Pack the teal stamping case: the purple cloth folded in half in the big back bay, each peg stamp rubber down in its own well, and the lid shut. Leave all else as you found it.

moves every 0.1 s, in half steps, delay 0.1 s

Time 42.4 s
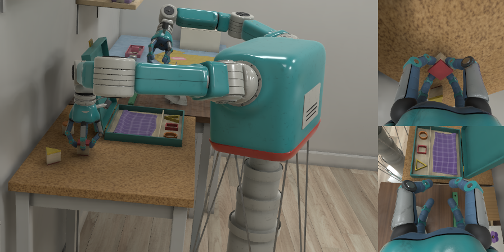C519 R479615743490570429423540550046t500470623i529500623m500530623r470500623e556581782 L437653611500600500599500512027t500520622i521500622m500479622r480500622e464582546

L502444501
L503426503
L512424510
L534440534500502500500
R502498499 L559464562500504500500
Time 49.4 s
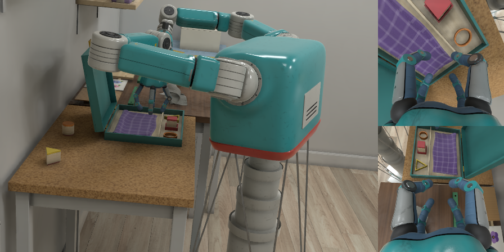C519 R479615743490570429423540550046t500470623i529500623m500530623r470500623e556581782 L476636655500600500600500501055t500534623i534500623m500466623r466500623e453578583

L413496401500498500500e520488385
L413494401
L413494401499498502500
L415494403499498502500
L413494403500496500500
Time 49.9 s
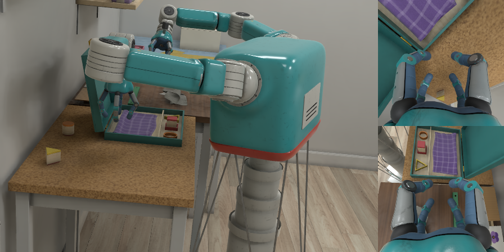C519 R479615743490570429423540550046t500470623i529500623m500530623r470500623e556581782 L453635628500600500600500503055t500534623i534500623m500466623r466500623e461576554

L413494403
L413494403e533488449
L413496401
L416496406499498502500
L428510417
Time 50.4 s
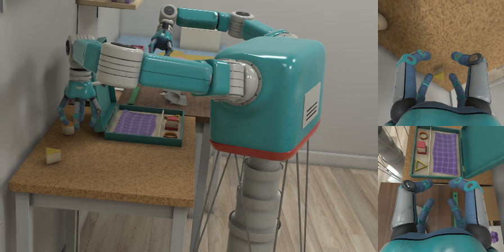C519 R479615743490570429423540550046t500470623i529500623m500530623r470500623e556581782 L428635602500600500600500505055t500534623i534500623m500466623r466500623e469574541

L445524437
L470538465
L491540489
L500524500500498500500
L502506501
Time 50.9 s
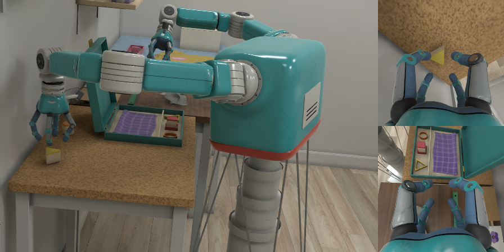C519 R479615743490570429423540550046t500470623i529500623m500530623r470500623e556581782 L418643591500600500600500505055t500534623i534500623m500466623r466500623e469578540

hold
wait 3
L502496501
hold
hold
L500516500500502500500
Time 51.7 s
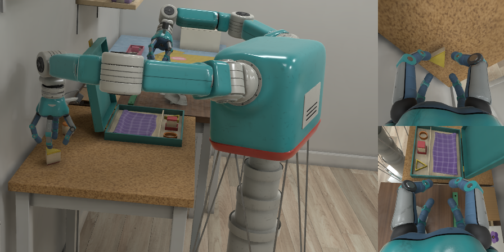C519 R479615743490570429423540550046t500470623i529500623m500530623r470500623e556581782 L418643591500600500600500506055t500534623i534500623m500466623r466500623e469578540

L500534500
L500540500500502500500
L500536500
L502520501
hold
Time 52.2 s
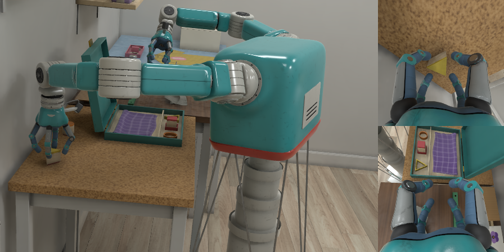C519 R479615743490570429423540550046t500470623i529500623m500530623r470500623e556581782 L418652591500600500600500505055t500534623i534500623m500466623r466500623e468581541

hold
hold
Lt500492500i491500500m500508500r508500500
Lt500488500i488500500m500512500r512500500
Lt500488500i488500500m500512500r512500500
Lt500492500i494500500m500509500r509500500
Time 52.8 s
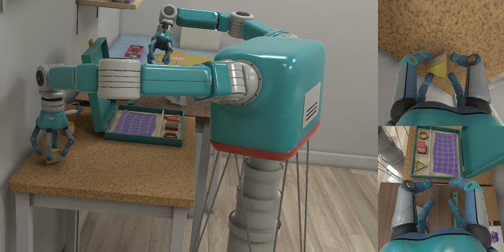C519 R479615743490570429423540550046t500470623i529500623m500530623r470500623e556581782 L418652591500600500600500505036t500524623i525500624m500475623r475500623e468581541

Lt500492497i488500495m500512496r511500496
Lt500497500i496500500m500503500r503500500
Lt500493497i488500495m500511495r510500496
Lt500484492i475500487m500525487r523500488
Lt500477486i466500477m500534477r532500478
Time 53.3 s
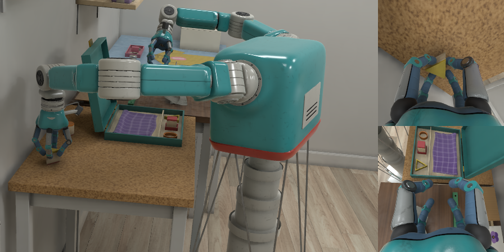C519 R479615743490570429423540550046t500470623i529500623m500530623r470500623e556581782 L418652591500600500600500505026t500519622i520500623m500479623r481500622e468581541

Lt500481489i469500480m500531480r527500483
Lt500486492i471500482m500529482r521500486
Lt500490494i473499484m500527484r517499489
Lt500491495i475499486m501526486r515499491
Lt500492496i476499487m501525487r514499492
Li477498487m501524487r513498493
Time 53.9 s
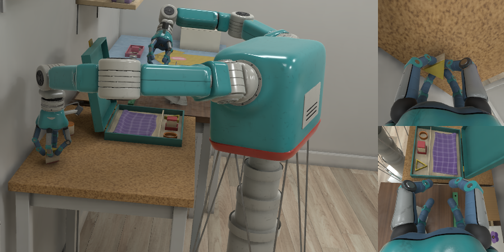C519 R479615743490570429423540550046t500470623i529500623m500530623r470500623e556581782 L418652591500600500600500505022t500514620i521500623m500479623r486500620e468581541

L501482498t500493496i477498487m502523487r513498493
L501458498i478498488m502523488r512498494
L503436503t500494497i478498488m502522488r511497494
L508426508i478497488m502522488r511497494
L524434527500496500500i478497488m503522488r510497494e503470503
